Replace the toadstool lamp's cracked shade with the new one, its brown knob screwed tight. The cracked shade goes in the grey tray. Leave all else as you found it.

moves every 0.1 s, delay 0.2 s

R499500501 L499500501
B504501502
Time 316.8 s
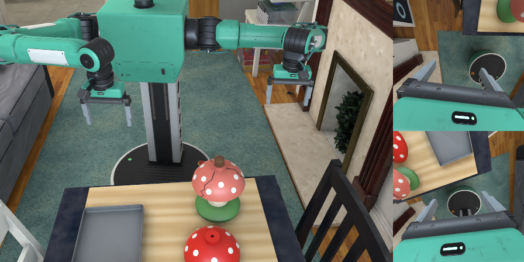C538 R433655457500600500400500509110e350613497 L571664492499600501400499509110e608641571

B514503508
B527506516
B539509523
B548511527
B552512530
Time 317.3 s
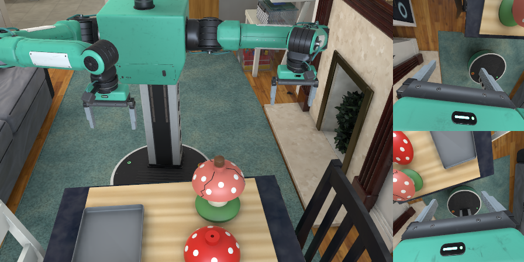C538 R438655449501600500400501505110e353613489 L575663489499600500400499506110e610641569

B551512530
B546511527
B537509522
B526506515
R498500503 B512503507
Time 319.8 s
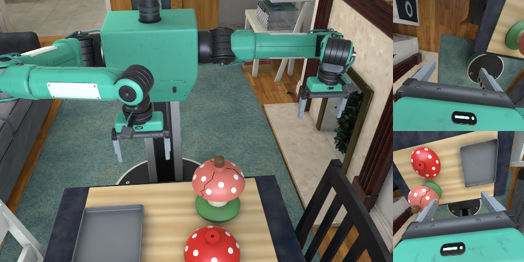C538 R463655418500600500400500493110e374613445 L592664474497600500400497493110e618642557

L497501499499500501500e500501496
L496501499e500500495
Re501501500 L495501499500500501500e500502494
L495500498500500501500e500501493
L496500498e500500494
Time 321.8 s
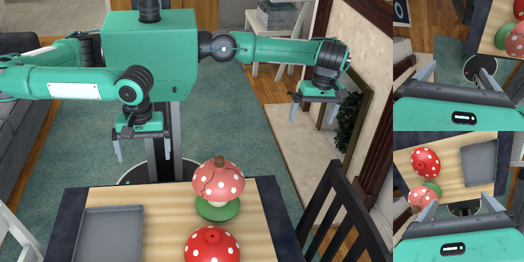C538 R463655418500600500400500493110e374613445 L583664467491600500401491495110e619646547

L495497499499500499500e500500493
L495497498499501499500e500500491
L495497498e500501491
L496497498e500501491
L496497499500500499500e500500491
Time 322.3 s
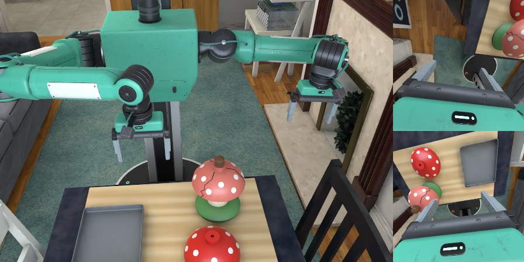C538 R463655418500600500400500493110e374613445 L581662465491600500400491497110e619643545

L496496499e500499491
L496496499e500498492
L496497499500500499500e501496492
L497497499e500497492
L497496499500500499500e501497492
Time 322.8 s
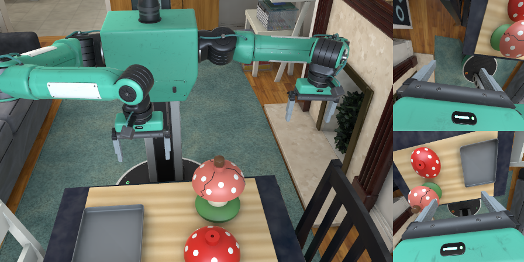C538 R463655418500600500400500493110e374613445 L579660463493600500400493497110e619641543

L497496499500500499500e501497492
L498496500e500497493
L498496500500500499500e500496495
Re502497500 L499496501e500494496
L499496501500499498500e500495495
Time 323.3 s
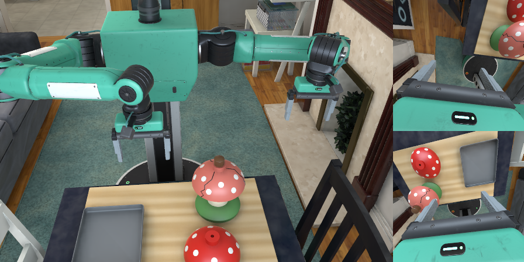C538 R463655418500600500400500493110e374613445 L579658462494600500400494497110e619639541

Re502499501 L499496501e500496496
Re502502500 L498497500e501495496
L499496501499500499500e500496497
L499497501500499499500e499497497
L499498501500499499500e499496497
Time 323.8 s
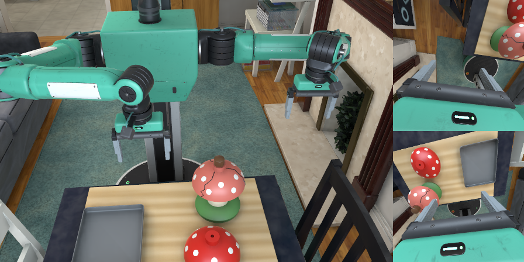C538 R463655418500600500400500493110e374613446 L578656462497600500400497496110e619636540

L500497501e499496497
L500497501500500499500e499496497
L500498501500499499500e499497497
L499498501e499497497
L499498502500499499500e499496498
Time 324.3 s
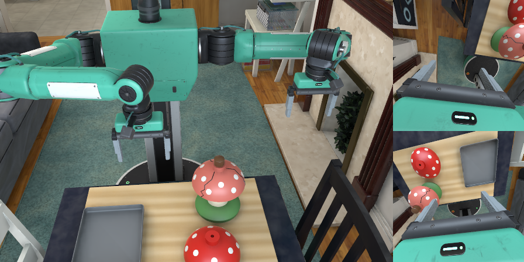C538 R463655418500600500400500493110e374612445 L579654462498600500400498495110e618635540

L499498502e500497498
Le500498499
L500499501
hold
L499499501500500499500
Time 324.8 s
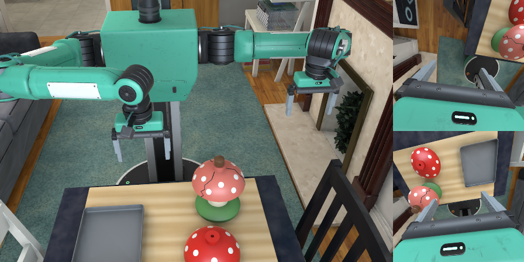C538 R463655418500600500400500493110e374613445 L579653462499600500400499494110e618633540

hold
hold
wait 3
L498501502
hold
hold
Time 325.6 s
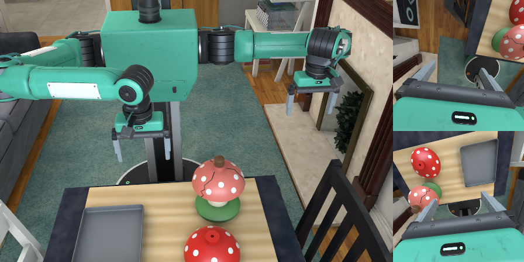C538 R463655418500600500400500493110e374613445 L579653462500600500400500494110e618633540

hold
R502501503500511500500
R507502505500524500494
R513503507500538500500
R518503508500548500491
R523504511499552500500
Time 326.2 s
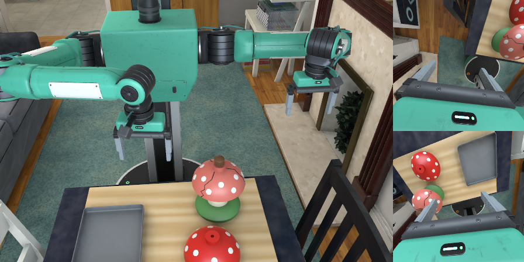C538 R464656419500600500400500510105e376612445 L579653463500600500400500494110e618633540

R527506513499553500493e524487501
R529506514500554500500
R529505514500554500492
R529506514500554500500
R530506514499554500492
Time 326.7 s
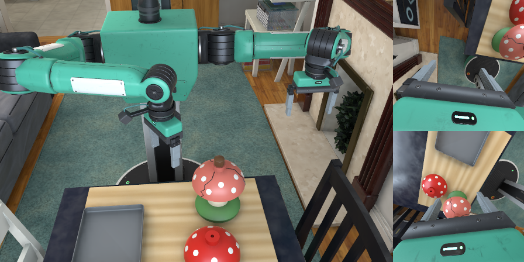C538 R477658424500600500449500586089e387607445 L579653463500600500400500494110e618633540

R530506514499554500500
R530506514499553499492e531487507
R530506514499553499500e531486509
R529506514499554500493e533488509
R529506514500554500500e533490510
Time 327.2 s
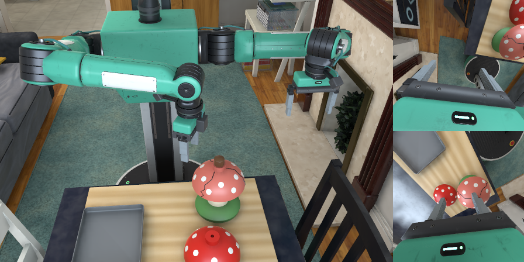C538 R494661431500600500543500590065e402601448 L579653463500600500400500494110e618633540

R528507513500554499497e532490511
R524507511499554500500
R519508510499554500500
R513508508499553500500
R507507505500553499500
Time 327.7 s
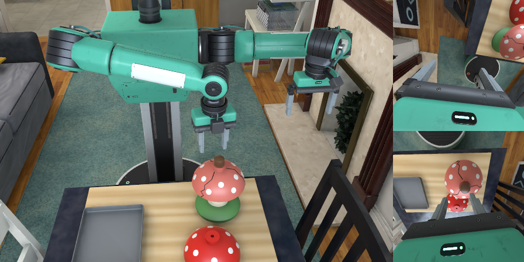C538 R509664438500600501599500513055e419595453 L579653463500600500400500494110e618633540

R503506502500553499500
R500506501500552500500
R499506501500543500500
R499505501499531500500
R499503501499516500500
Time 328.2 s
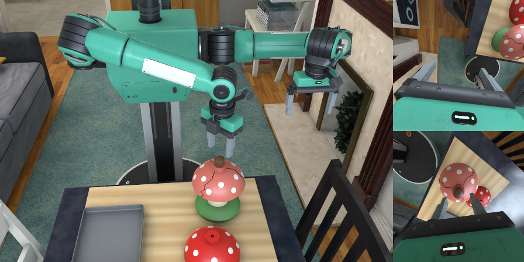C538 R514668440500600501567500426055e425590458 L579653463500600500400500494110e618633540

R499501501500506500500
hold
L499500501
hold
hold
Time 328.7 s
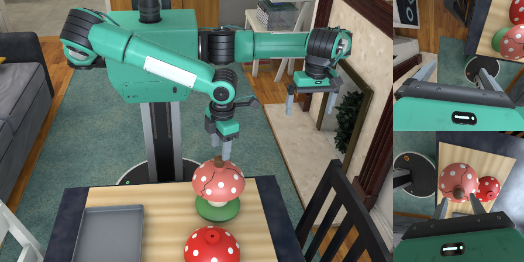C538 R514669440500600500542500409055e427588460 L579653463500600500400500494110e618633540

R498501502
hold
hold
hold
R497506501500501500496
R496512501500502499491
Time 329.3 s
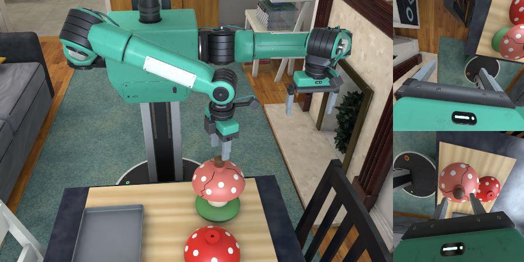C538 R513669440500600500542500409055e427588460 L579653463500600500400500494110e618633540

R497516501500502499500
R498517501500503500500
R498517501500503500500
R498514501500502500500
R499508501500501500500
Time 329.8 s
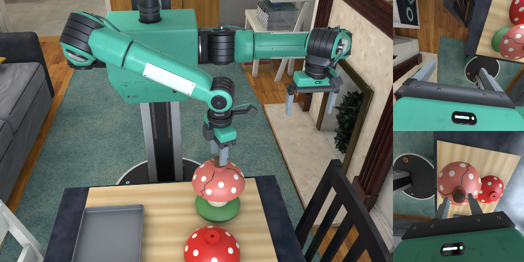C538 R513676440500600501538500408046e427590459 L579653463500600500400500494110e618633540

hold
R499501501
R499501501500500500460
R499500501500500500460
R499500501500500500460
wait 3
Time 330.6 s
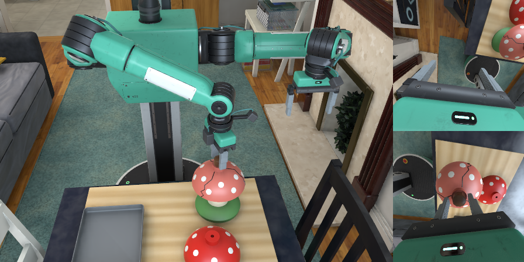C538 R513679440500600501537501407046e427592458 L579653463500600500400500494110e618633540

R498501502500500500469
hold
hold
hold
R498502502500497500500
R498502502500491500500
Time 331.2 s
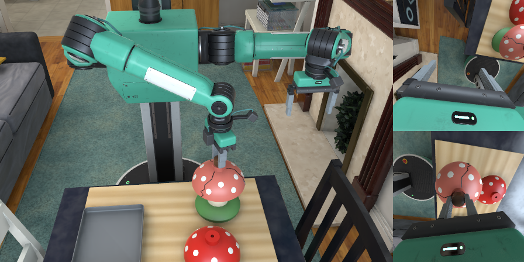C538 R513679440500600501537501407031e427591458 L579653463500600500400500494110e618633540

R498503502500473500500
R498503502500454499500
R498502502500445499500
R498502502500443500500
R498502502500444500500
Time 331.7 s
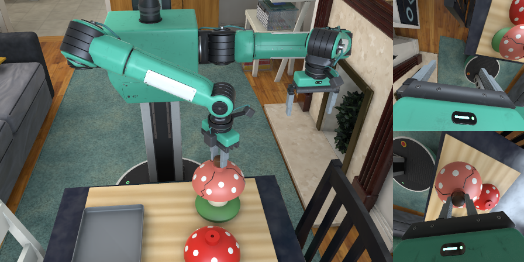C538 R513679439500600501568500426031e426595456 L579653463500600500400500494110e618633540

R498502502500443500500
R498502502500443499500e496514493
R497502502500443499500
R497502503500443500500
R498502502501443500500
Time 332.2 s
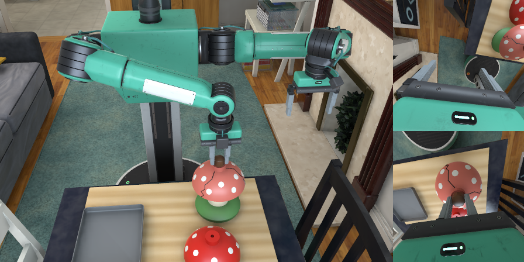C538 R513679439500600500598500520031e423603451 L579653463500600500400500494110e618633540

R498502502501443500500
R497502502501443500500
R497502502501443500500
R497502502501444500500
R497502501500443500500
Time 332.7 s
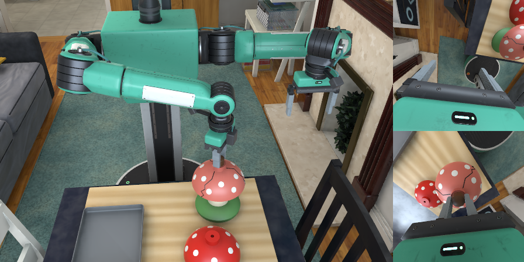C538 R513679440501600500533500594031e421610448 L579653463500600500400500494110e618633540

R497502501500443500500e500508498
R497502501500444500500
R497502501500443500500
R497502500500443500500
R497502500500443500500
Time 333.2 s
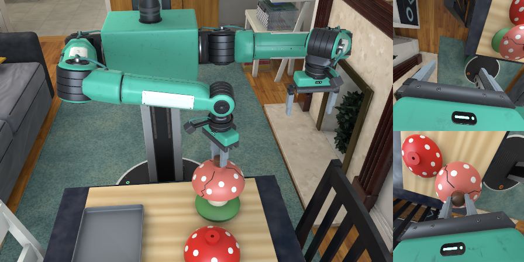C538 R513679440501600500436500577031e420615446 L579653463500600500400500494110e618633540

R497501500500444500500
R497501500500444500500
R498501500500443500500
R498501500500446500500
R498501500500463500500
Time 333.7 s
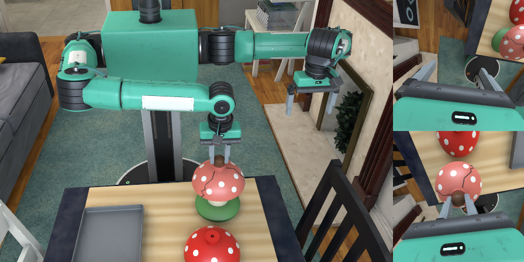C538 R513679440501600501401501486031e419621445 L579653463500600500400500494110e618633540

R498501500500482500511
hold
hold
hold
R499500502500503500500
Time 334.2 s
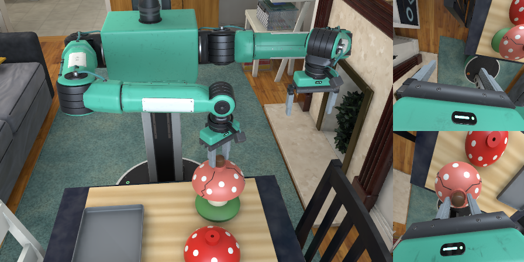C538 R513679440500600500424500435042e419623445 L579653463500600500400500494110e618633540

R499500501500523500500
R499501501500544500500e502491502
R499501501500555500500
R499500501500557500500
R499500501500557500500
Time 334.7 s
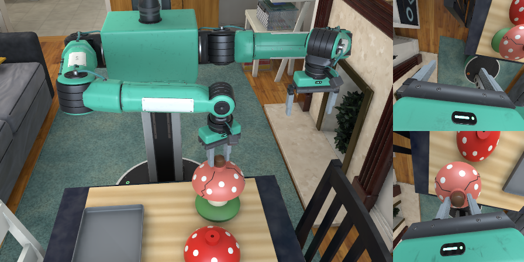C538 R513679440500600501407500463042e419622445 L579653463500600500400500494110e618633540

R499500501500557500500
R499500501500557500500
R499500501500557500500
R499500501500557500500
R499500501500557500500e504487504
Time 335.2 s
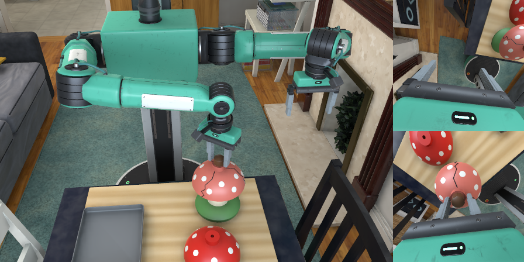C538 R513679440501600501421500562042e420617446 L579653463500600500400500494110e618633540

R499500501500557501500
R499500501500557501500
R499501501499557500500
R498500501499557500500
R498500501500557500500
